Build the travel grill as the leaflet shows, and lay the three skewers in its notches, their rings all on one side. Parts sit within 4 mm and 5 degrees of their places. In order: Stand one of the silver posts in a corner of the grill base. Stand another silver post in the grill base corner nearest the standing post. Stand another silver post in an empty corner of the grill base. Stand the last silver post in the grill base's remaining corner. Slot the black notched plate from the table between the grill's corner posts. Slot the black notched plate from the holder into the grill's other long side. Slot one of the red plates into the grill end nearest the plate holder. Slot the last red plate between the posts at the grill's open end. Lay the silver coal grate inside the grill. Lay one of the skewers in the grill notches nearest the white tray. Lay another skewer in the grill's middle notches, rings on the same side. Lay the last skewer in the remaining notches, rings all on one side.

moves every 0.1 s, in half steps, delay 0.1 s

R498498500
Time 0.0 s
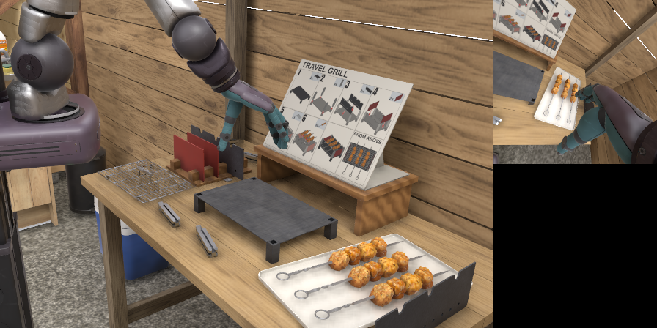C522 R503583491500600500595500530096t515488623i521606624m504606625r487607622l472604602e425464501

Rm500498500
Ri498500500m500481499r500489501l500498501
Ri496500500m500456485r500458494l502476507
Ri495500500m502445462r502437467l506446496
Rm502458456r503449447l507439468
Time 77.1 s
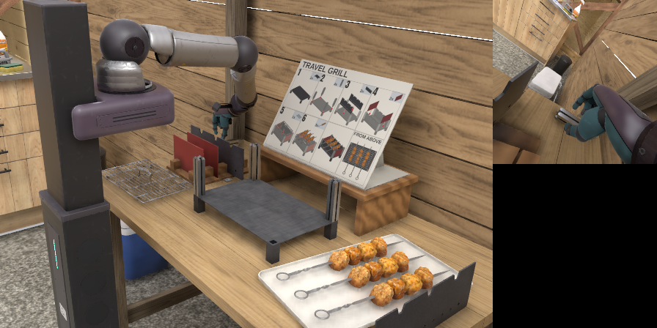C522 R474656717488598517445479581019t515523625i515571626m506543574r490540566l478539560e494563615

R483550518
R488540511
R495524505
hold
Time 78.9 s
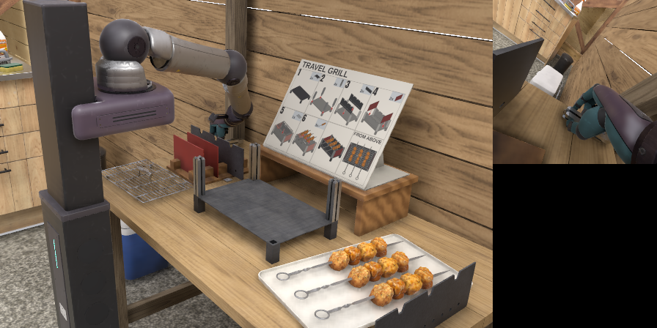C522 R472665721488598517445479581008t515531624i515564626m506544572r490540563l479539557e488571619

Rm500500497r500500497l500500498
hold
Rt503513496m500500497r500500497l500500498
R503494496503502496500
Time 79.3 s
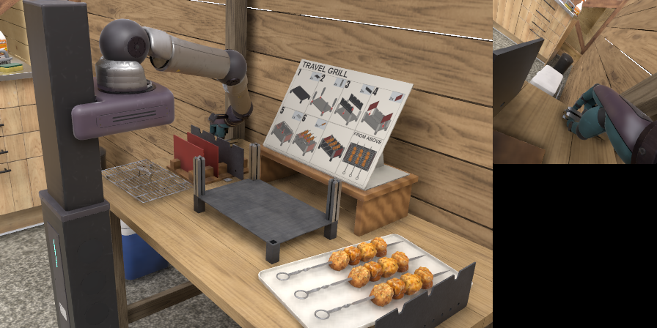C522 R472665721488598517445479581008t513531624i515564625m506544568r490540560l479540555e488571619

R503486492505502491500m500500497r500501497l500501498
R508468489511504479500
R512448484513506465500m500501497l500501498
R519430480515508452500
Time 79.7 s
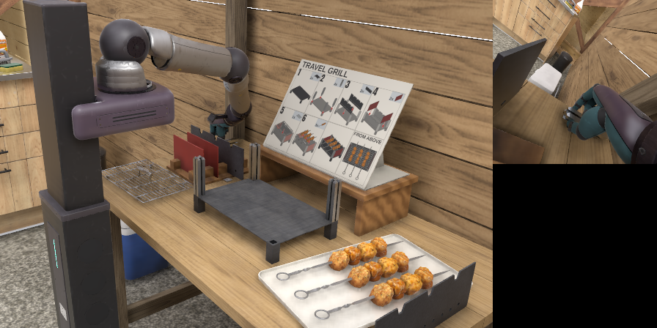C522 R473663720495598521444480581009t514530624i515564625m507544565r490541557l478541552e492564616

R525420477512508441500t503514496r500501499l500501499
R531420482513508437500
R538424489512506439500
R541432495513504449500
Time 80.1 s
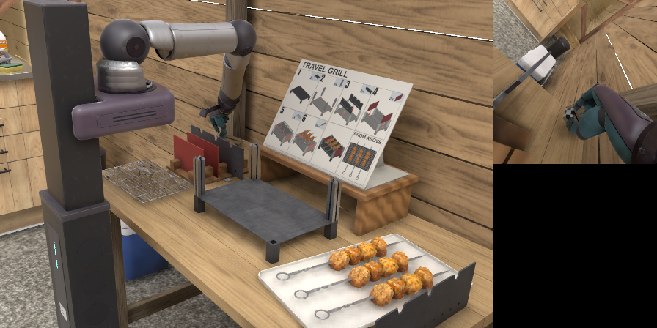C522 R478652718523594526443491582010t515530624i515564625m507545563r490542556l478542551e493546618

R540442503514502459500
R533456507512502471500
R527468510511502479500
R521474511508500485500
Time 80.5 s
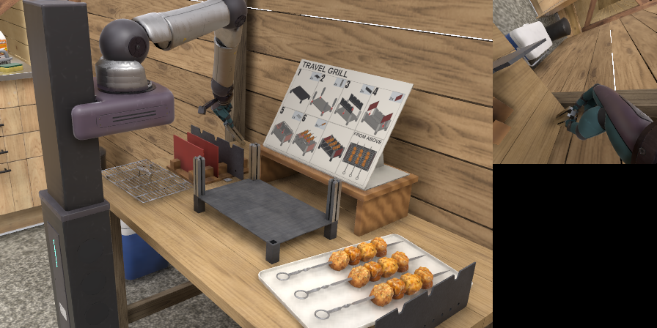C522 R485642718546583532443500583010t516530624i515564625m507545563r490542556l478542551e487531622

R519478511508500489500
R519480511
R519484511
R515484508
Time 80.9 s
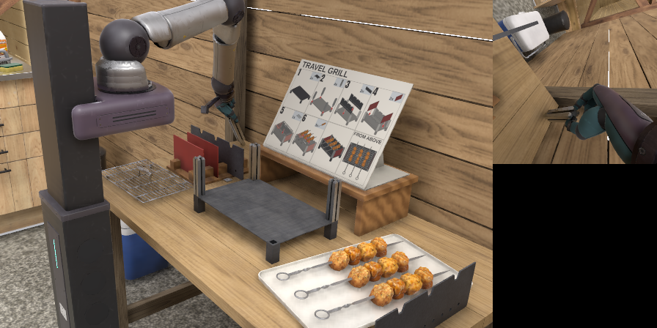C522 R489639721552578535444500583010t517530624i515563625m507545563r490542556l478542551e486530623

R511484506
R506482503t499515496r499501500
R504484501
R500488498
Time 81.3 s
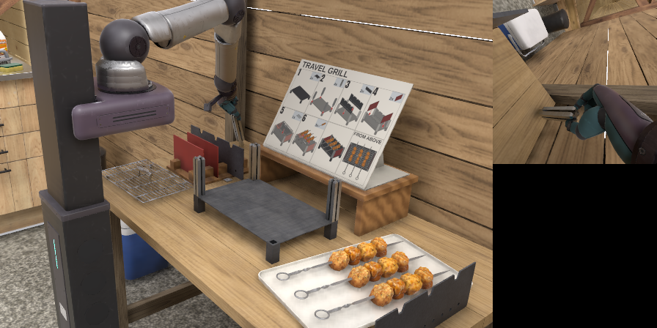C522 R491637722552578535444500583009t517530624i515563625m507545563r490542556l478542551e486529623

hold
hold
hold
R499486496
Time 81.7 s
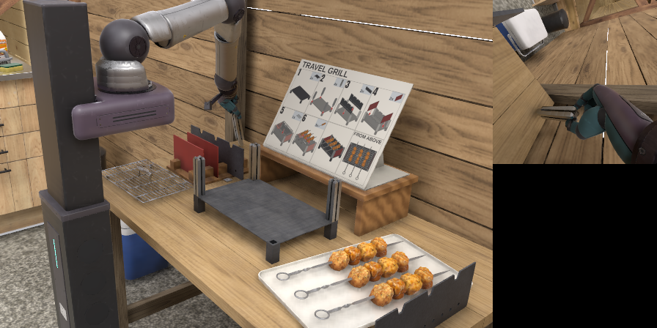C522 R491636722552578535444500583009t516530624i515563625m507545563r489543556l478542551e486528623

R499474494
R500456486502504500500
R502440472502512500500t498514496
R505424448502522502500e472408484
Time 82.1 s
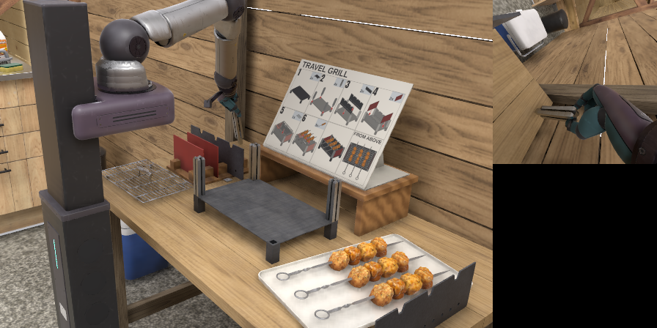C522 R491632721552578535445500583009t516530624i515563625m507545563r489543556l478542551e485523622

R508412426504532503500
R513404407504540503500
R514402395504546503500
R515400389506550503500
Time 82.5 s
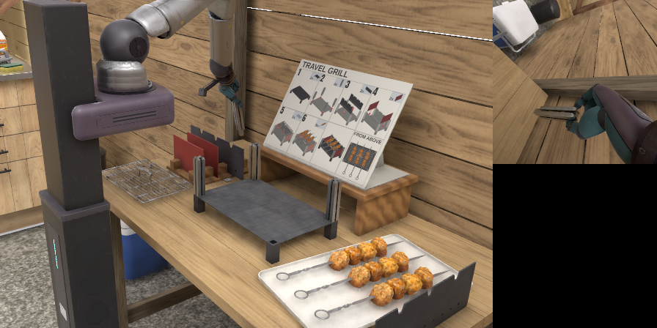C522 R492620712556578528457498590009t515530624i515563625m507545563r489543556l478542551e480509618

R516402385506552503500
R518404381506554503500e424394449
R519408377504554503500e423404443
R519412375503556505500
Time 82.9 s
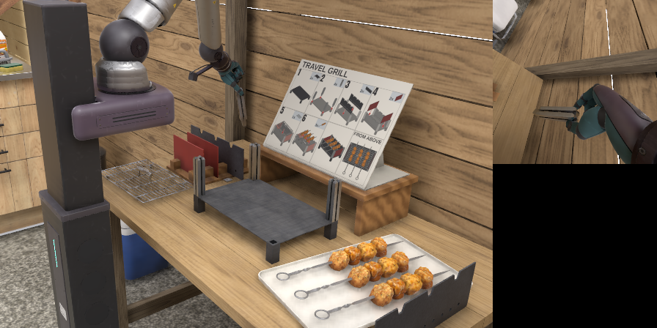C522 R495603691561579512488493599009t515530624i515563625m507545563r489543556l478542551e466485609

R517418371503556505500
R517422371505558505500
R520426367506560503500
R520434366506562503500
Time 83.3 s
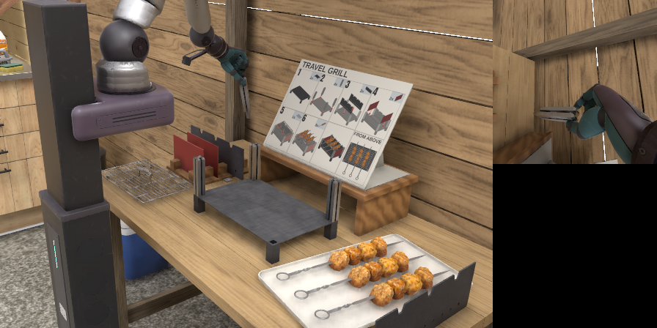C522 R498590670560580495520491598009t515530624i515563625m507545563r489543556l478542551e453472597

R521440364505562505500
R521450362505562505500
R523458360505564505500
R523468358505564505500
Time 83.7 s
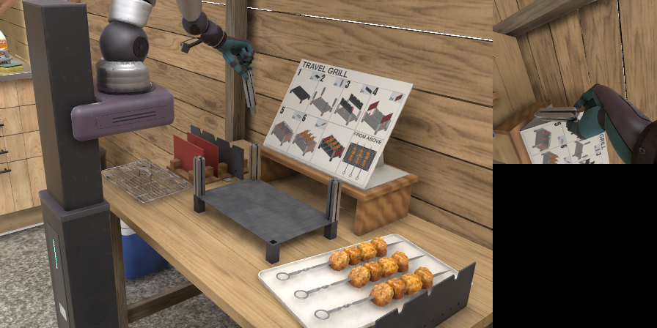C522 R501582650554582481548488587009t514530624i515563625m507545563r489543556l478542551e446467589

R524476356505564505500
R524484356505564505500
R524494356505564505500
R526502356505564505500
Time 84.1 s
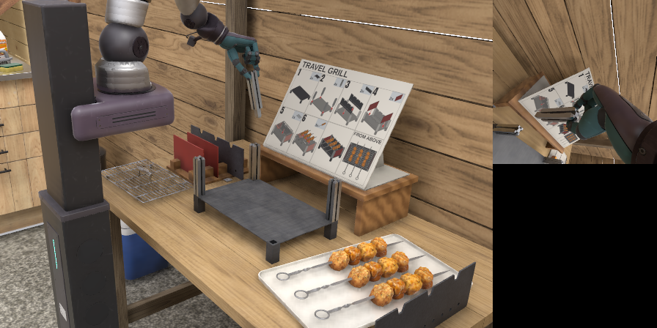C522 R505577623540584464579487560009t514530624i515563625m507545563r489543556l478542551e440462578

R526512356505564505500
R526518356505564505500
R526524356505564505500
R526530356505564505500
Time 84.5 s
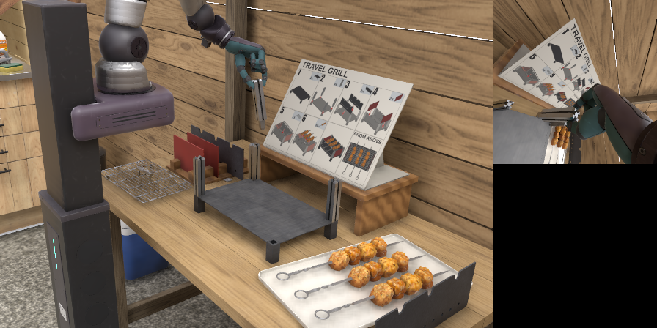C522 R508580599523587456596489527009t514530624i515563625m507545563r489543556l478542551e441462575

R526536356505564505500t502514496
R524542356505562505500
R524546356505562505500
R523548358505560505500
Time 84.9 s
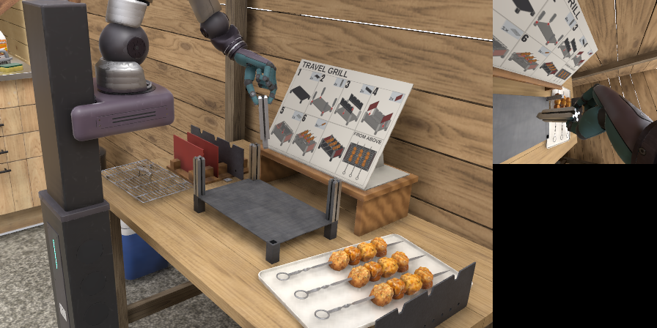C522 R512586576504589454599491491009t515530624i515563625m507545563r489543556l478542551e448464578

R525550358506560503500
R525552358506560503500
R523554358506560503500
R523554360505560505500
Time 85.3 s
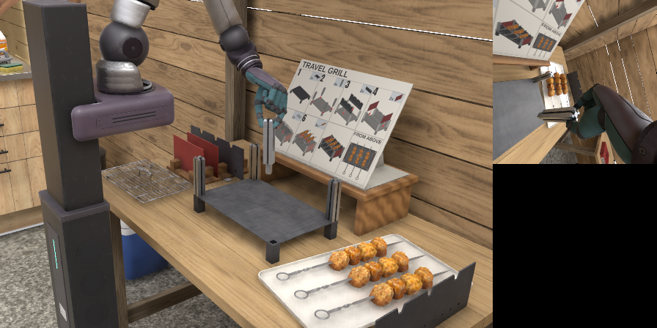C522 R515594556488590458592494462009t515530624i515563625m507545563r489543556l478542551e458468580

R521554364505558505500
R519554375504552503500
R517556391504546503500
R511560417504534503500
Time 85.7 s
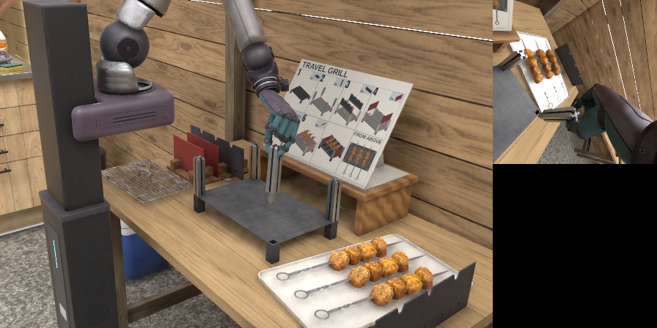C522 R518605531472591469572499431009t515530624i515563625m507545563r489543556l478542551e478478576

R508562443502524500500
R502560468500514500500
R500552486
R499538496
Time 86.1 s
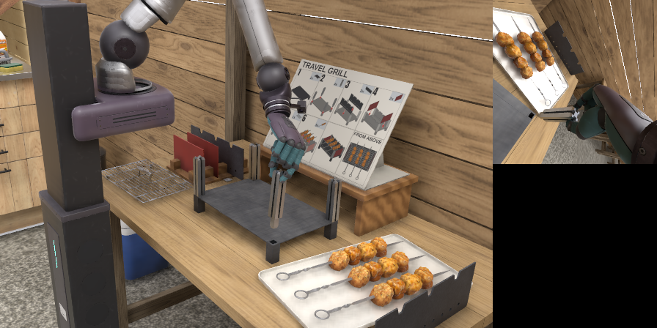C522 R520616522467591474562500422009t515530624i515563625m507545563r489543556l478542551e489487574

R498526498
hold
R498504500
hold
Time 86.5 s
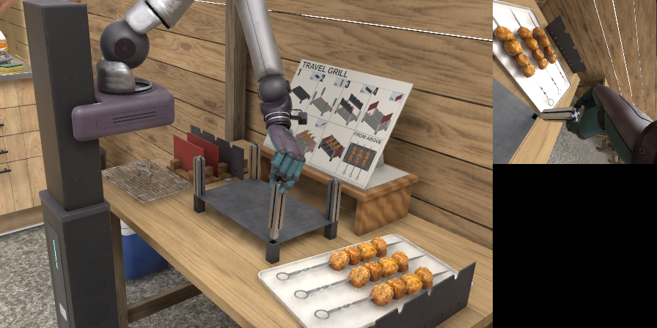C522 R520620522467591474562500421009t515530624i515563625m507545563r489543556l478542551e492490575

hold
hold
hold
hold
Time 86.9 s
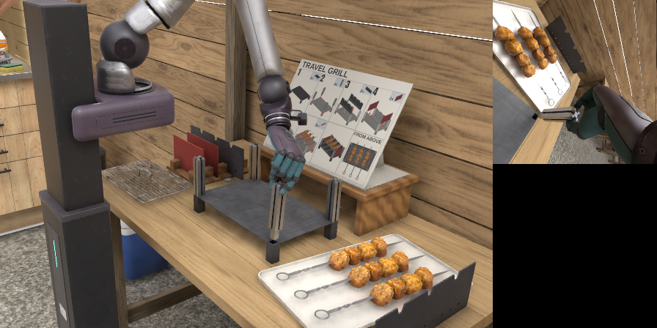C522 R520621522467591474562500421009t515530624i515563625m507545563r489543556l478542551e492490575

R498498502
hold
hold
R498498502
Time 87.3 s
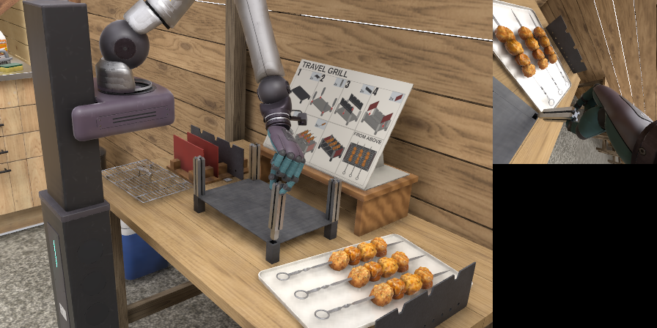C522 R520621522467591474562500421009t515530624i515563625m507545563r489543556l478542551e492490576

R497498504502502500500
R499500506
R501500506502504500500
R501500506502504502500
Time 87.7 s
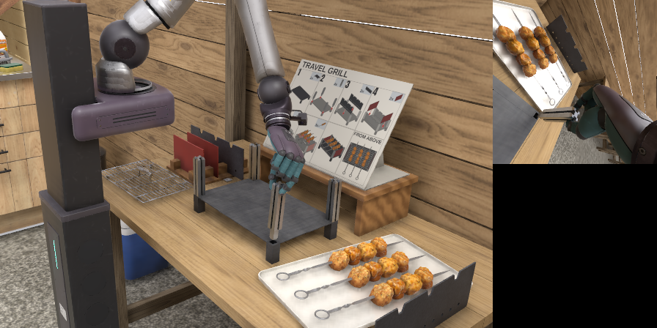C522 R520621523467591475561500421009t515530624i515563625m507545563r489543556l478542551e492490575

R501500506
hold
hold
hold
